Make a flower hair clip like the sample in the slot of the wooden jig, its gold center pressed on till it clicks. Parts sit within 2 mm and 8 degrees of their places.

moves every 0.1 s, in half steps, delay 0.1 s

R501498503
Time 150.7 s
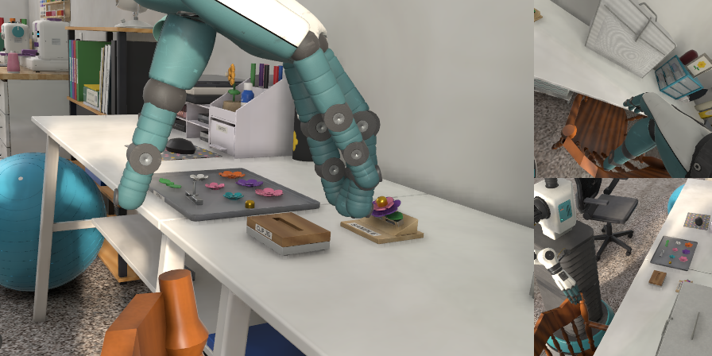C512 R495522330500600500598500519096t515488623i521606624m504606625r487607622l472604602e431446259

Rm500498500
Ri498500500m500481499r500489501l500498501
Ri496500500m500456485r500458494l502476507
Ri495500500m502446462r502437467l506446496
Rm502461457r503452448l507440467
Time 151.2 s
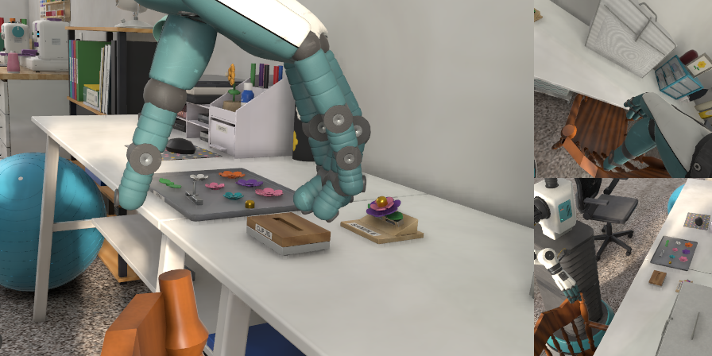C512 R495522330500600500598500519085t515488623i518605624m504570616r487574619l473587608e431446259

Ri498500500m502484471l505464455
Rl501491466
Rm500499494l500501485
Rm500500495r500500498l500501496
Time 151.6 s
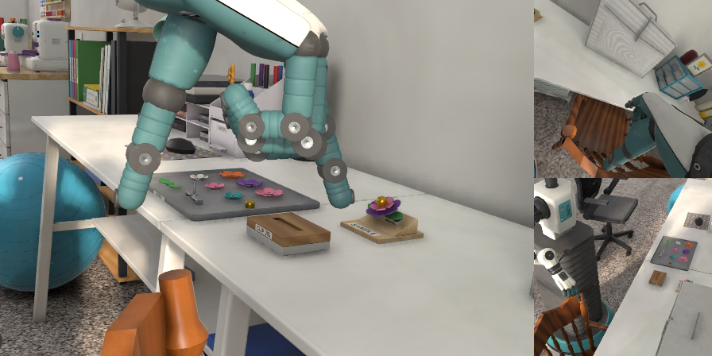C512 R495522330500600500598500519072t515488623i515605624m506543579r490540571l479538563e431447259

Rr500500496l500501498 B500502501
Rr500500498 B500508505
Rr500500498 B499516511
B498524518
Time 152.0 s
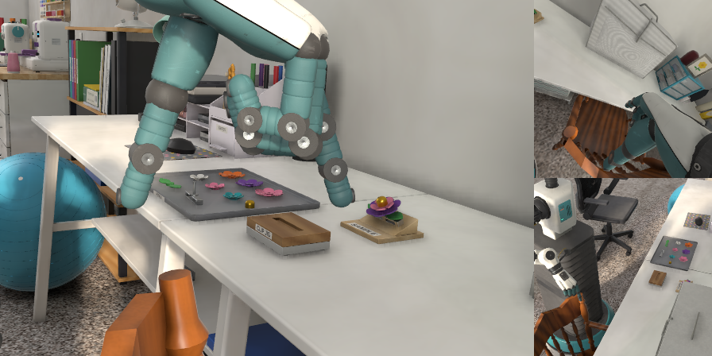C512 R495522332500600501598500520072t515488623i515606624m506543574r490540568l478539560e432446260

R498496511 B497532523
Rr500500499 B497540527
B496547532
B496552537
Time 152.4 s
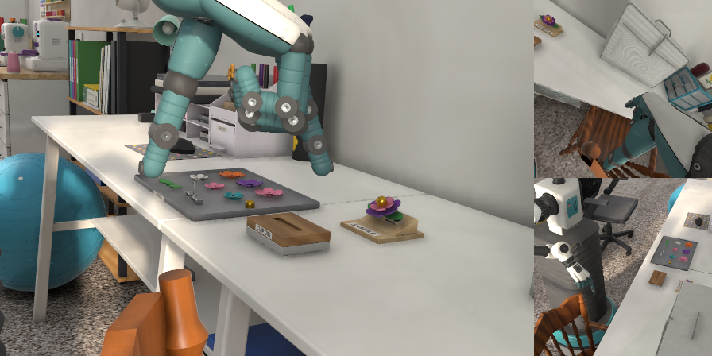C512 R494522354500600500596500527072t515488623i515606624m506543574r490540566l478539560e436446276

B495557540
B494561543
B493565546
B493569548
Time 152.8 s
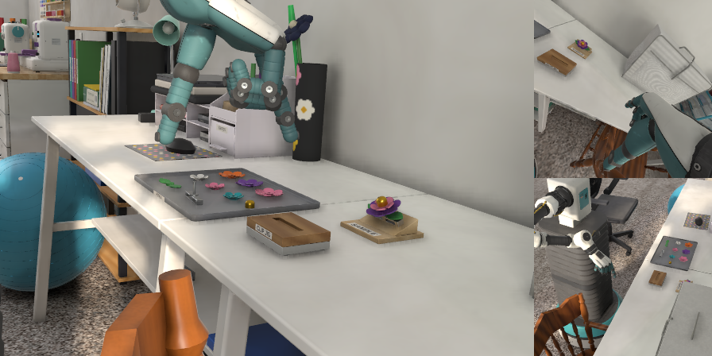C512 R489522390500600500593500538072t515488623i515606624m506543574r490540566l478539560e440446304

B493571549
B493572550
B493571551
B493569549
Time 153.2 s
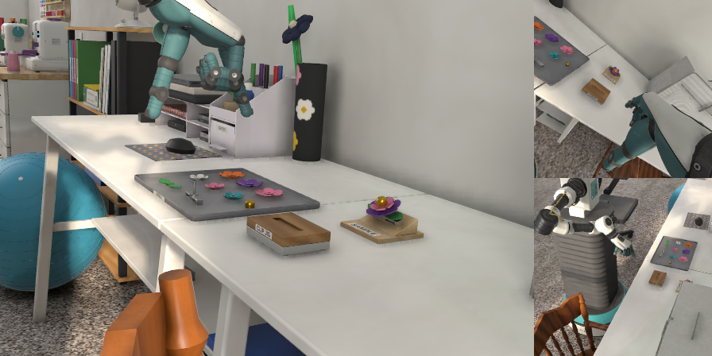C512 R477522433500600500586500551072t515488623i515606624m506543574r490540566l478539560e442446340

B493569549
B494565546
B494562544
B495556539
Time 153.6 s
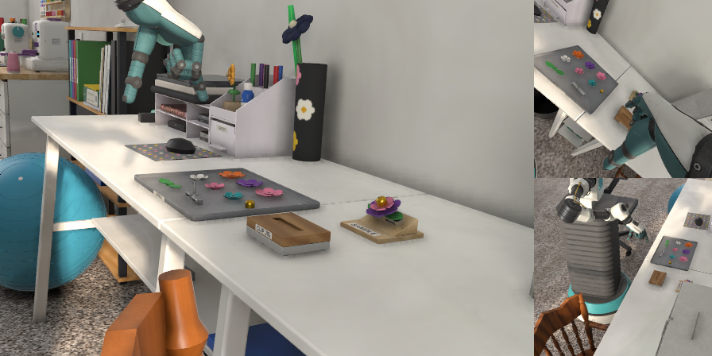C512 R460522472500600500578500562072t515488623i515606624m506543574r490540566l478539560e438447375

B496550535
B496545532
B496538527
B497531521
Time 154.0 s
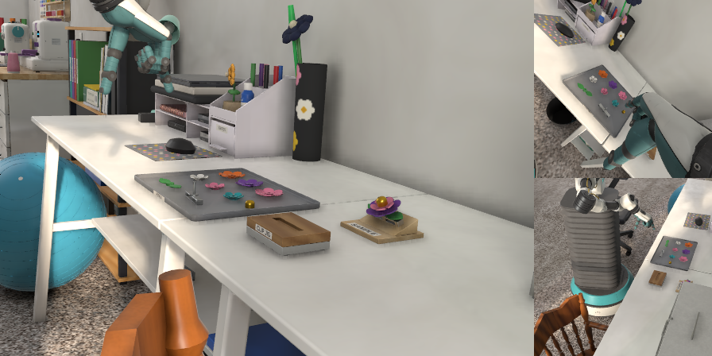C512 R445522499500600500571500570072t515488623i515606624m506543574r490540566l478539560e432447401

B499523516
B500515511
B500507505
hold
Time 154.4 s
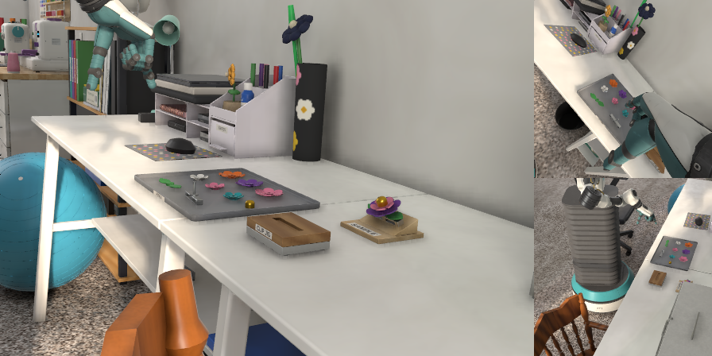C512 R437522509500600500568500573072t515488623i515606624m506543574r490540566l478539560e428447413

hold
hold
hold
hold
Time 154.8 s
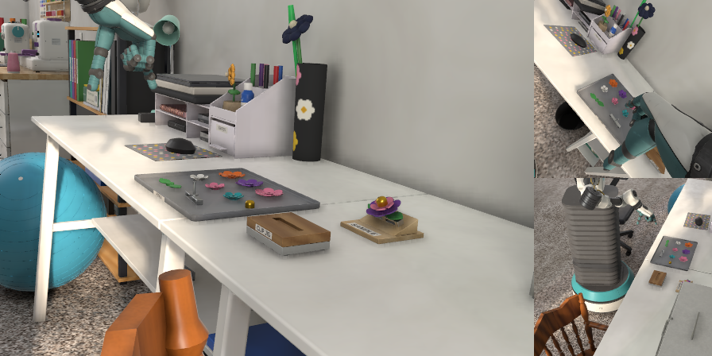C512 R438522509500600500568500573072t515488623i515606624m506543574r490540566l478539560e428447414

hold
hold
hold
hold
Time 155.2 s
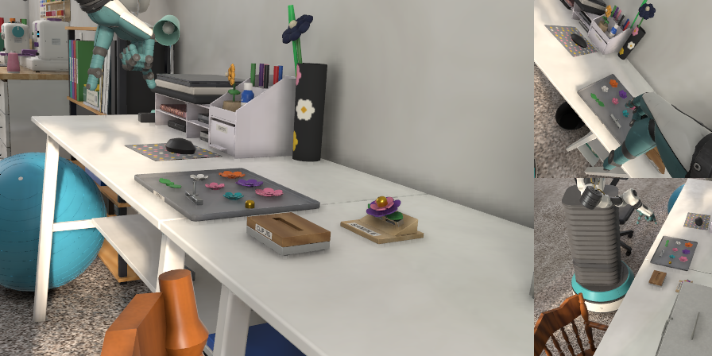C512 R437522509500600500568500573072t515488623i515606624m506543574r490540566l478539560e428447414

hold
R503496502501502498500
R513494502502502497500
R523492501503504492500
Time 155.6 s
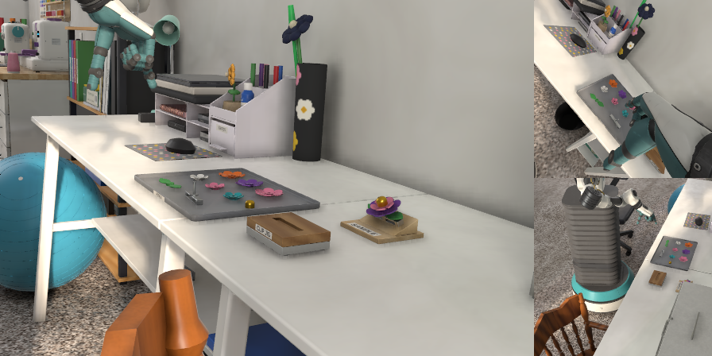C512 R438521509500600501569499573072t515488623i515606624m506543574r490540566l478539560e428447414

R532490499504506491500
R541488496505508489500
R548488493505510489500
R553488489506512487500
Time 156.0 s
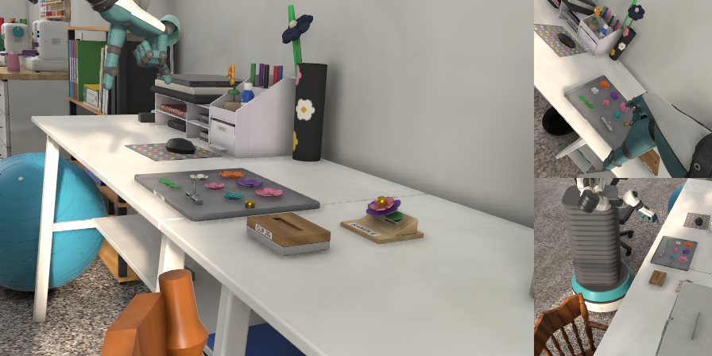C512 R445520508506600503571493570072t515488623i515606624m506543574r490540566l478539560e426451411

R556488487507512486500
R561490483507514486500
R564492480505516484500
R563498477504518486500
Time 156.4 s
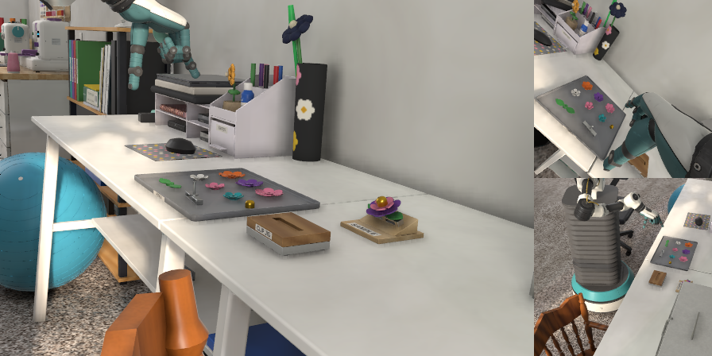C512 R457518505515599507576484563072t515488623i515606624m506543574r490540566l478539560e420465407

R559502476503520488500e464590500
R554510476504520491500e461596508
R549516477503520492500e460598517
R543524478501518496500e460598529
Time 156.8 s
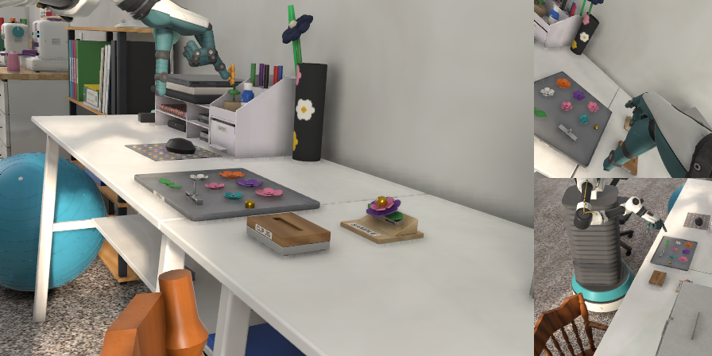C512 R469519500523597507582477552072t515488623i515606624m506543574r490540566l478539560e414482406

R535530483498518499500e460598539
R528536490499516502500
R520542499499516504500
R511546505498514506500
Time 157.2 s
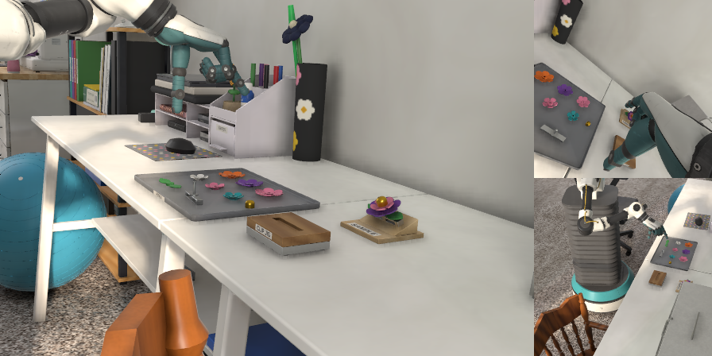C512 R476526496524597504588477542072t515488623i515606624m506543574r490540566l478539560e406501413

R503548514499510509500
R496548521498506511500
R489546531497504512500
R483544537497502512500
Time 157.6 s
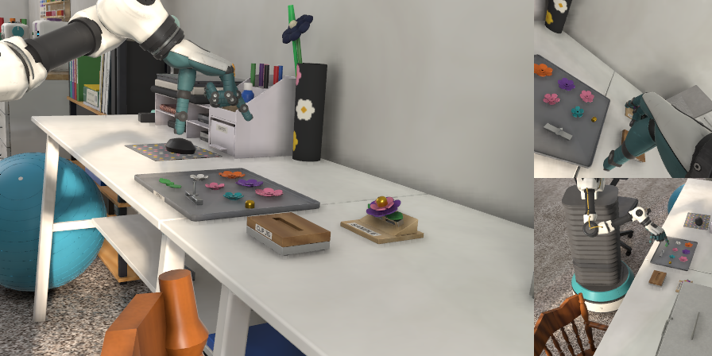C512 R476536499517598502591483537072t515488623i515606624m506543574r490540566l478539560e399516427

R480540542498500513500
R478536545498500513500
R475532546498498513500
R475526546500496512500
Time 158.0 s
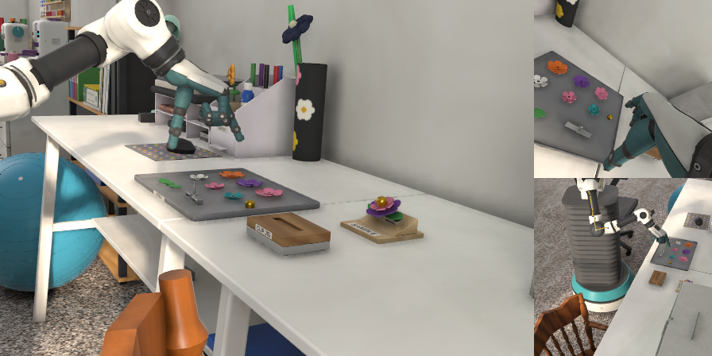C512 R473543506509600500593491537072t515488623i515606624m506543574r490540566l478539560e393525443

R476520540499496509500
R479514536500496507500
R481510528500496507500
R486504522499496504500
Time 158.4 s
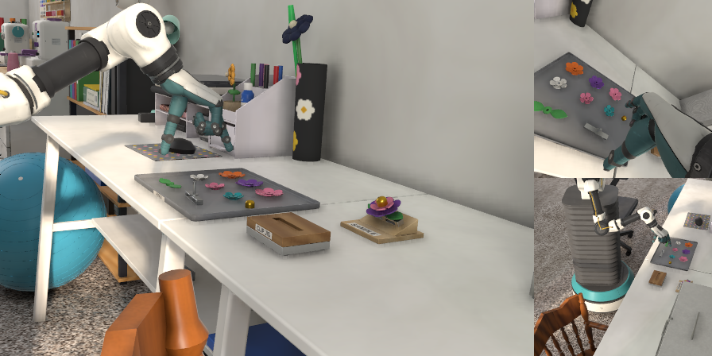C512 R468548515502600500592498539072t515488623i515606624m506543574r490540566l478539560e389529455

R490502515
hold
R496498502502500501500
hold
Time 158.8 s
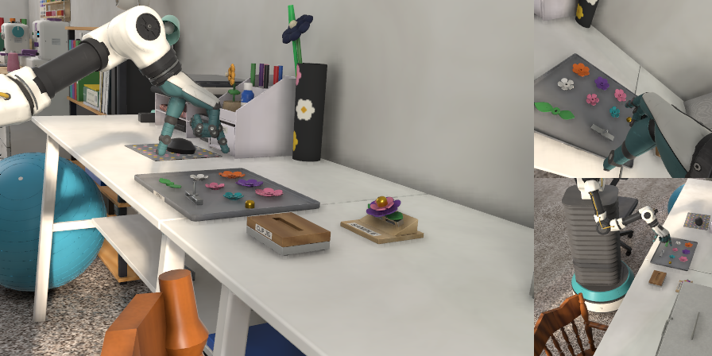C512 R467549517500600500591500540072t515488623i515606624m506543574r490540566l478539560e387530459

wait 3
R497496501
R497494501
hold
R497494501
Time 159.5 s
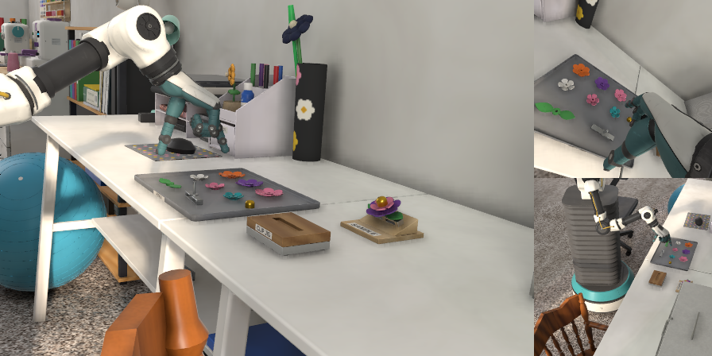C512 R466549517500600500591500541072t515488623i515606624m506543574r490540566l478539560e388530458

hold
R497496501
Rt500503501i500497501
R497498501t500512502i500489502
R500500500t500511501i500489501
R500504500t500511499i500487496
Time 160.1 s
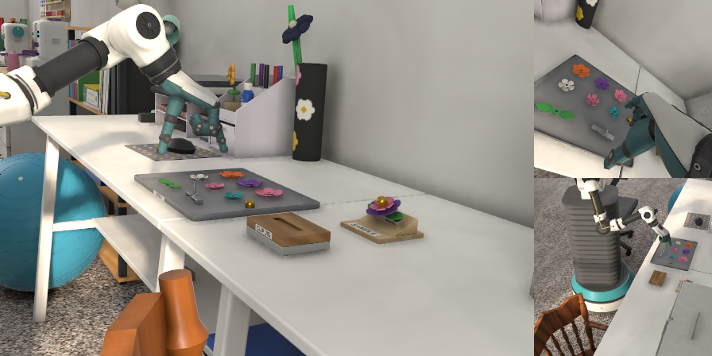C512 R466549517500600500591500540069t515490624i515603624m506543574r490540566l478539560e388530458

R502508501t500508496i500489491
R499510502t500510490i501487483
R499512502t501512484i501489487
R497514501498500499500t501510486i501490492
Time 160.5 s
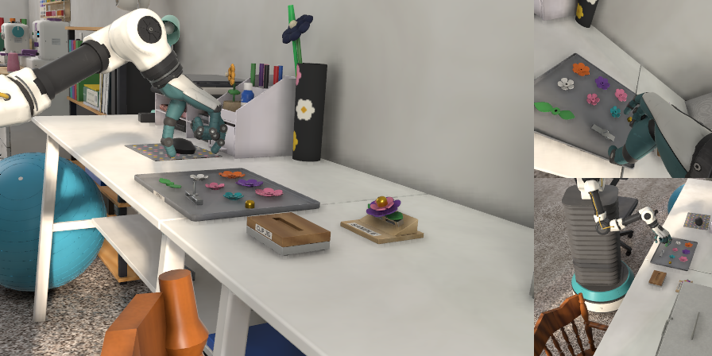C512 R467550517500600500591500540044t515505622i515584619m506543574r490540566l478539560e387530458

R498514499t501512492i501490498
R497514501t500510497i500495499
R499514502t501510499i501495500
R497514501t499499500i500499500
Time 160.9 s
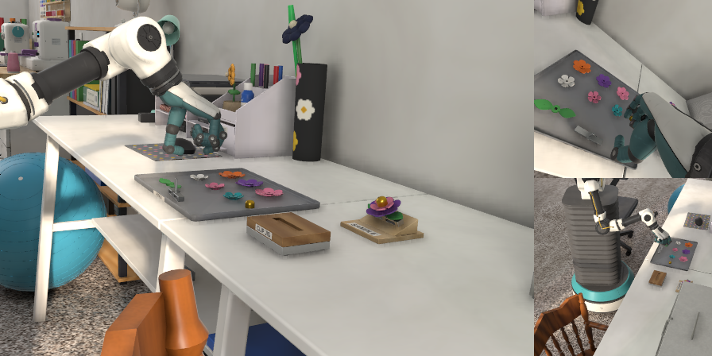C512 R467554517500600500591500540020t517522607i517569607m506543574r490540566l478539560e386530458

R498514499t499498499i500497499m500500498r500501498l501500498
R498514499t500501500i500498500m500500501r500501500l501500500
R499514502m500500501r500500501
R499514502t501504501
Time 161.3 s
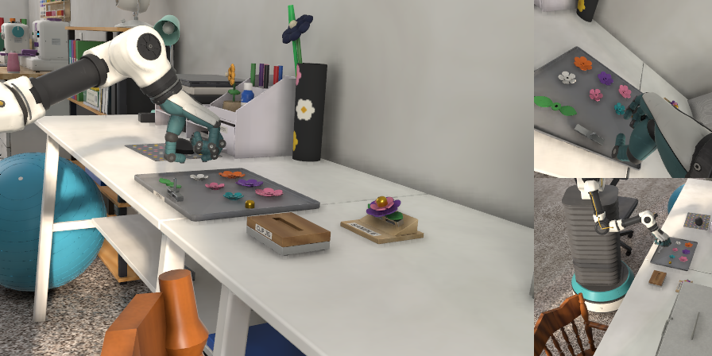C512 R467557517500600500591500541016t516524606i517567607m506543573r490541565l479539559e385531458

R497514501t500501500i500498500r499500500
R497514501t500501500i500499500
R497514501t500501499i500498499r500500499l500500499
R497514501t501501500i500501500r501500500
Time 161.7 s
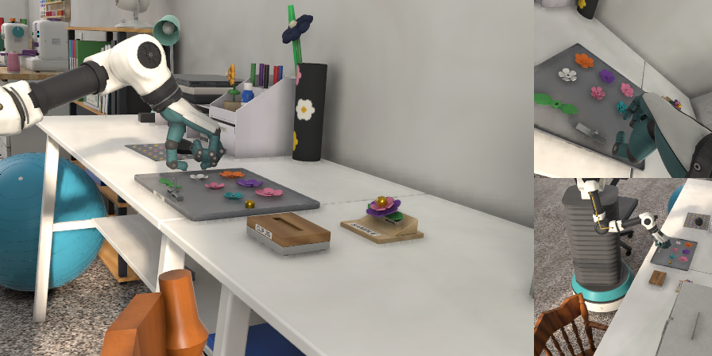C512 R467561517500600500591500540012t517527607i517565608m506543574r490540566l479539560e384531458

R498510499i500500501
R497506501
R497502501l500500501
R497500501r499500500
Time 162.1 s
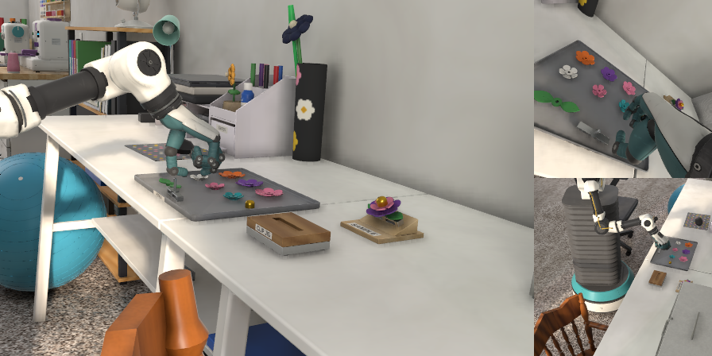C512 R467563517500600500591500541012t518528607i517566608m506543574r491540566l479539559e383531458

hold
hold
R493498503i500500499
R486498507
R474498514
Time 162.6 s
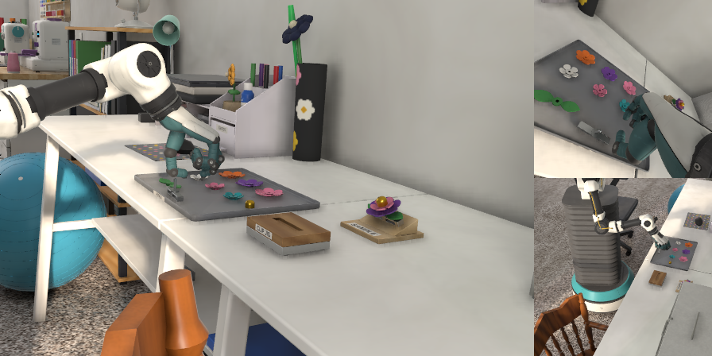C512 R467564517500600500591500540011t518528607i518565608m506543574r490540566l479539560e383531458

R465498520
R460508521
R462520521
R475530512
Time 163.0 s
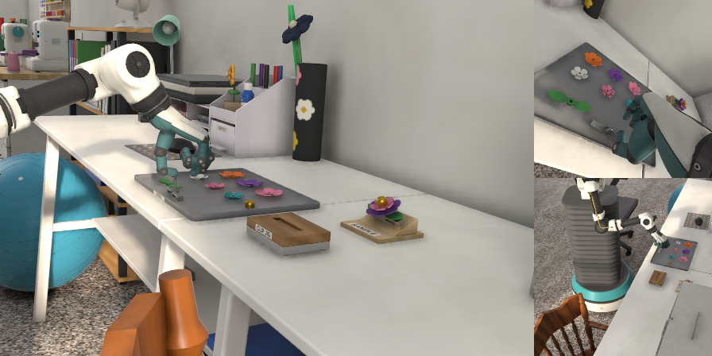C512 R461565520500600500591500540012t518528607i518566607m506543574r490540566l479539560e377533462

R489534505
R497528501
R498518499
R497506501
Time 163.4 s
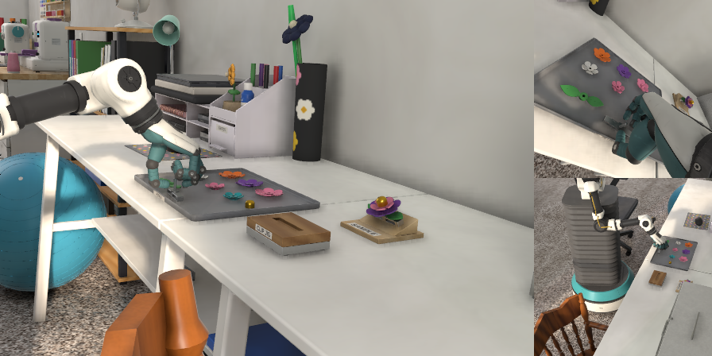C512 R458571522500600500591500540012t518528607i518566607m506543574r490540566l479539560e373533463

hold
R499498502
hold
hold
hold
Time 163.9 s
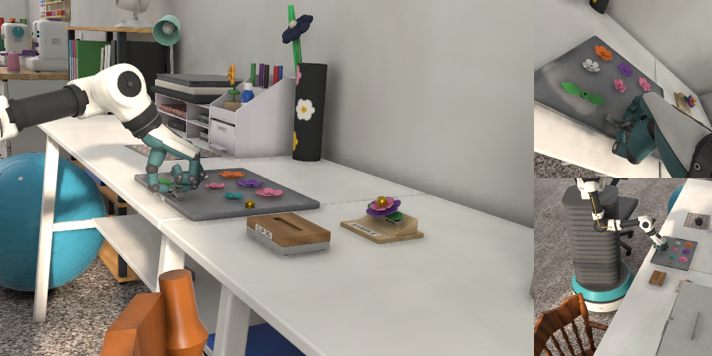C512 R458572522500600500591500540012t518528607i518566607m506543574r490540566l479539560e373533463

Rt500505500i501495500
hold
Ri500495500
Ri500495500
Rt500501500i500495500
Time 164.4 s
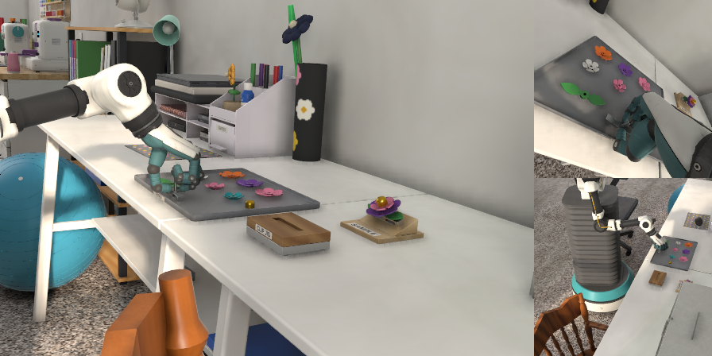C512 R458572522500600500591500540005t518533607i518561608m506543574r490540566l479539560e373533463

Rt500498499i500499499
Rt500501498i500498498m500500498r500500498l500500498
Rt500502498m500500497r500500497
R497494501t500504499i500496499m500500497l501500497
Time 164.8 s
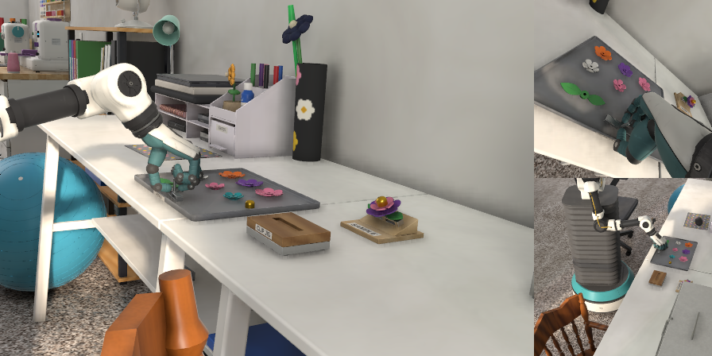C512 R458572522500600500591500540004t518532606i518559607m506543573r490540565l478539559e373533463

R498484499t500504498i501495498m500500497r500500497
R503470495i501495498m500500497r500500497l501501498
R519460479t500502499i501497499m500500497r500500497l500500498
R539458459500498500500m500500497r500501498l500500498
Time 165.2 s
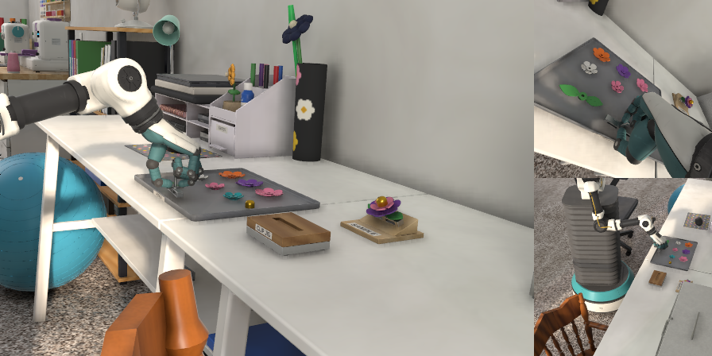C512 R459569521500600500591500540003t518533606i518559608m506543569r490540561l479540556e373533463

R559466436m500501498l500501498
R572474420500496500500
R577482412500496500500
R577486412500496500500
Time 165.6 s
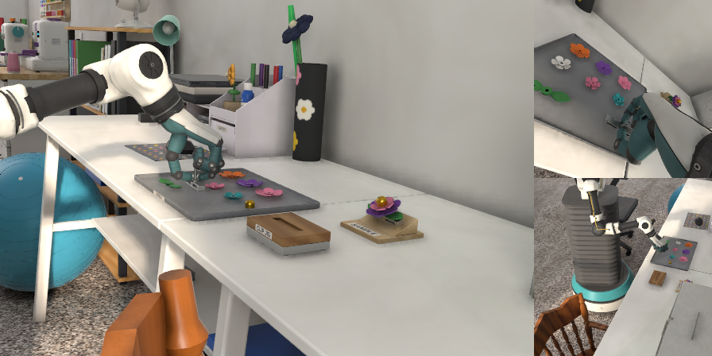C512 R468564511500600500591500542004t518533606i519559608m506544567r490541560l478541554e385530450

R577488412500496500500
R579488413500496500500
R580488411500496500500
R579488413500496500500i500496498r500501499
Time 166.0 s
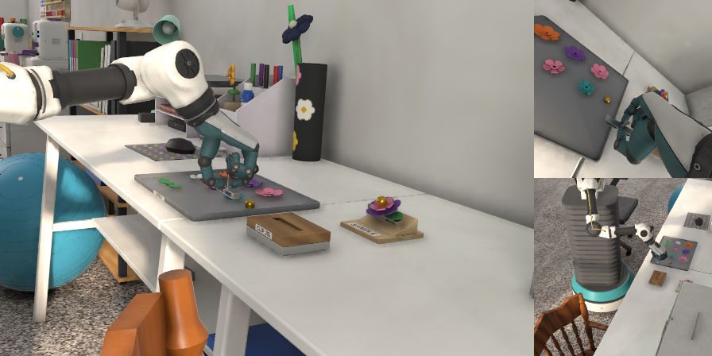C512 R486562491500600500589501545004t518533606i519559608m506544567r490541560l478541554e400518432

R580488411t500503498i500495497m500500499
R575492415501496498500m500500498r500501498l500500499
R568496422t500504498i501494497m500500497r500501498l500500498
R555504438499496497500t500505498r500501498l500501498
